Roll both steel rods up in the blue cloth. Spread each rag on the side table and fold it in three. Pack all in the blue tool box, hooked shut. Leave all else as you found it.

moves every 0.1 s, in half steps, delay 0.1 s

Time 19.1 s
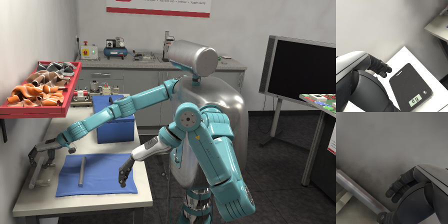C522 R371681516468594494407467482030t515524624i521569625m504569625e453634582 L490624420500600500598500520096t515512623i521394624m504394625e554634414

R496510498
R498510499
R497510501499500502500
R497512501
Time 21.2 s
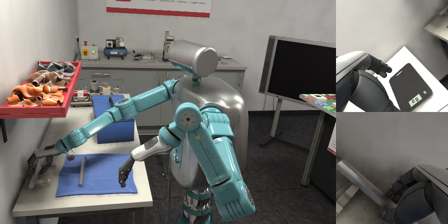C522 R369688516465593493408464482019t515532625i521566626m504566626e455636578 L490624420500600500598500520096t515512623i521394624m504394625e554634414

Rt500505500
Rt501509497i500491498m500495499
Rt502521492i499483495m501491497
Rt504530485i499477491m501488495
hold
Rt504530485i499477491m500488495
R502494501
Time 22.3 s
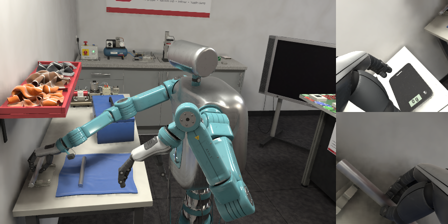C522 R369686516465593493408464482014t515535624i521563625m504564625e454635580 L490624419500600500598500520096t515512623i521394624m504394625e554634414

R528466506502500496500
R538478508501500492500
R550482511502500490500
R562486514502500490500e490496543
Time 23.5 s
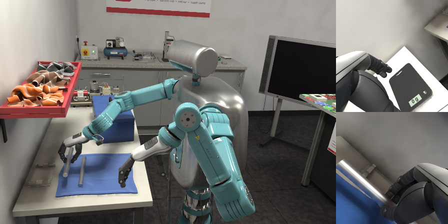C522 R403678523480598496404480481014t515535624i521563625m504564625e450635603 L490624420500600500598500520096t515512623i521394624m504394625e554634414

R563504515501500492500e504510515
R558506512501500492500e503508512
R551508509501500492500
R541514507502500495500
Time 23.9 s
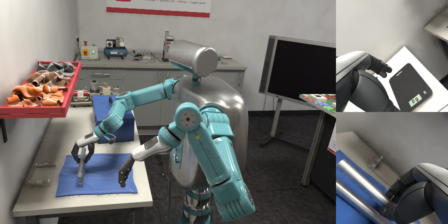C522 R416679526485599497403485481014t515535624i521563625m504564625e451637607 L490624420500600500598500520096t515512623i521394624m504394625e554634414

R530524507
R522528505
R512522503
R507512499
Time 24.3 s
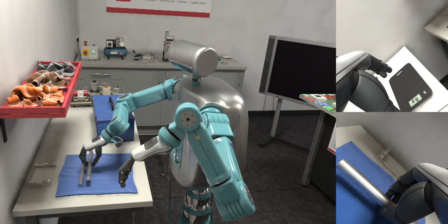C522 R423684528488599498403487480014t515535624i521563625m504564625e452640608 L490624420500600500598500520096t515512623i521394624m504394625e554634414

hold
hold
hold
R502498501501500498500
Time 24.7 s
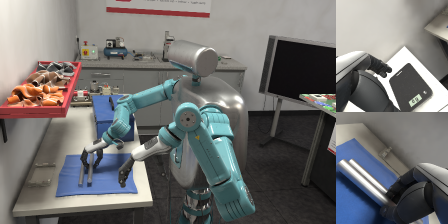C522 R424686528488599498403487480014t515535624i521563625m504564625e453641608 L490624420500600500598500520096t515512623i521394624m504394625e554634414

R504502502
R505504502500500496500
R505504502
R504504502501500498500
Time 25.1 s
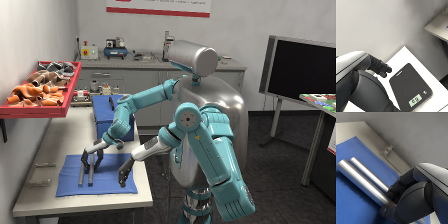C522 R425687528490599498402490480014t515535624i521563625m504564625e453642608 L490624420500600500598500520096t515512623i521394624m504394625e554634414

R504506500502500496500
R503506499
R500506500
R500508500501500498500
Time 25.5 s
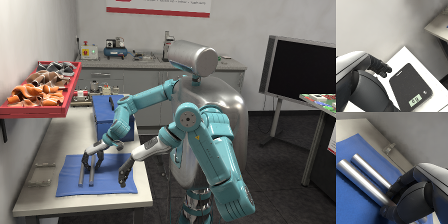C522 R425689528492600498402492480014t515535624i521563625m504564625e453642608 L490624419500600500598500520096t515512623i521394624m504394625e554634414

R500508500t503531485m501490496
R500504500499500497500
hold
R502500501
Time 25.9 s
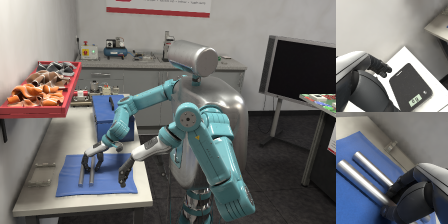C522 R425691528493600498402493480014t515535624i521563625m504564625e454643608 L490624420500600500598500520096t515512623i521394624m504394625e554634414

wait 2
R500502500t503529487i499480492m500490496
Rt502516494i500488496m500494498
Rt500500499i500498499m500500499
Rt500493500i500503500m500502500
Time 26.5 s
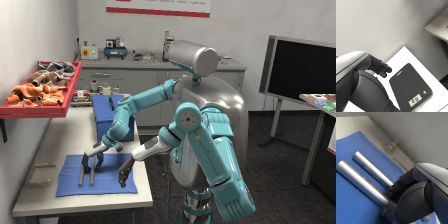C522 R425691528493600498402493480014t515534624i521563625m504564625e454643608 L490624420500600500598500520096t515512623i521394624m504394625e554634414

Rt500492500i500503500m500503500
Rt500493500i500503500
Rt500496500i500501500
Rt500499500
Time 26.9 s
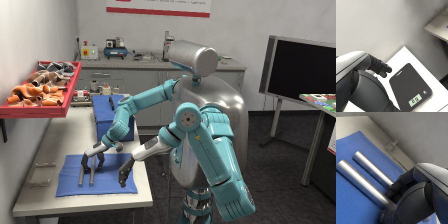C522 R425691528493600498402493480025t515527624i521567625m504567625e454643608 L490624420500600500598500520096t515512623i521394624m504394625e554634414

Rt500501500
hold
hold
R502500501499500506500m499500501
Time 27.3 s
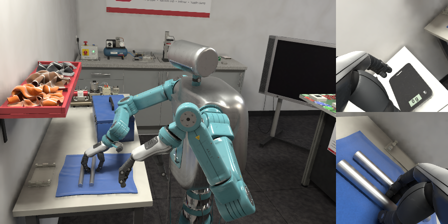C522 R425691528493600498402493480025t515527624i521567625m504567625e454643608 L490624420500600500598500520096t515512623i521394624m504394625e554634414

R502498501499500513500e499498502
R504496500496500518500
R504494500495500522500t500500501m500499500
R506496501495500526500
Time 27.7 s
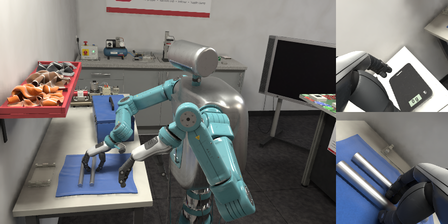C522 R426690528484599497403483481025t515527624i521567625m503567626e454643608 L490624420500600500598500520096t515512623i521394624m504394625e554634414

R506496501495500531500
R506498501495500531500
R508500501493500530500
R510502502493500530500t500501499e508514497
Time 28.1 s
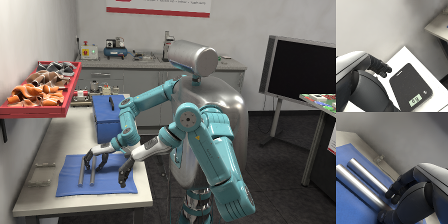C522 R426689528465594494408465482025t515526625i521567625m504566626e455646609 L490624419500600500598500520096t515512623i521394624m504394625e554634414

R512504503493500530500e507514494
R512504503495500526500
R511508505496500520500
R499500502501500498500
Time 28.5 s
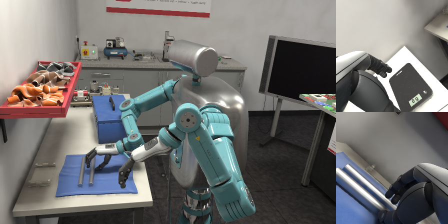C522 R425687528448585490417447484024t515527624i521567625m504566626e456648608 L490624419500600500598500520096t515512623i521394624m504394625e554634414

hold
hold
hold
hold
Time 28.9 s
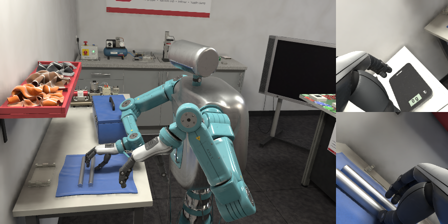C522 R425686528448585490417447484024t515527624i521567625m504566626e456648608 L490624419500600500598500520096t515512623i521394624m504394625e554634414

R497502501500500500500
Re493488497
hold
Re492482494
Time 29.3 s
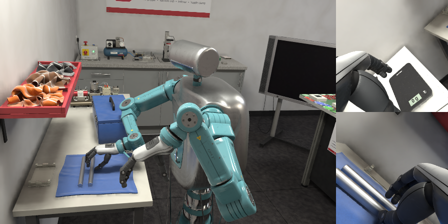C522 R425686528447584490417446484024t515527624i521567625m504566626e456647608 L491624420500600500598500520096t515512623i521394624m504394625e554634414

hold
hold
hold
hold
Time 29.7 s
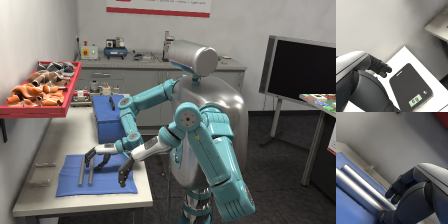C522 R425687528448585490417447484024t515527624i521567625m504566626e455645607 L490624420500600500598500520096t515512623i521394624m504394625e554634414

hold
R496502498499500502500
R494502499498500504500 L500502500
R494504499498500504500
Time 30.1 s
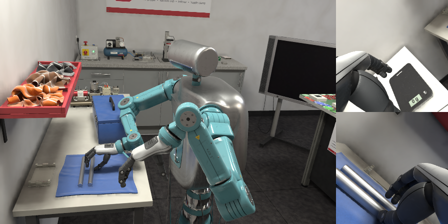C522 R424687528447584490417446484024t515527624i521567625m504566626e455645607 L490624420500600500598500520096t515512623i521394624m504394625e554634414

R494504499500500504500
R492504499500500504500
R490504498499500506500
R490506498498500505500t500500501
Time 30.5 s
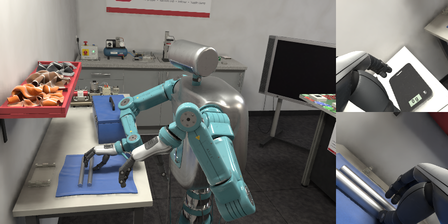C522 R423687528444582489419443484024t515527624i521567625m504566626e455645607 L490624420500600500598500520096t515512623i521394624m504394625e554634414

R490508498498500505500
R490508498
R492508499500500504500
R494506499t500498500
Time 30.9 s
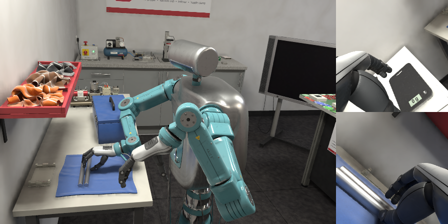C522 R421687527441580489421440485024t515528625i521567625m504566626e455646607 L490624419500600500598500520096t515512623i521394624m504394625e554634414

R496504498498498504500t500499500
R498504499
R499504502500500500500
hold
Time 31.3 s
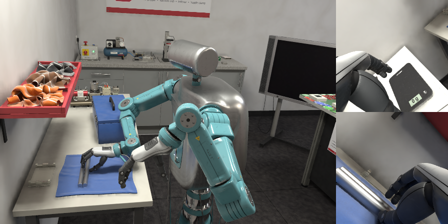C522 R420687527440579488423438484025t515526625i521567625m504566626e455646606 L490624419500600500598500520096t515512623i521394624m504394625e554634414

hold
hold
hold
Rt501501500
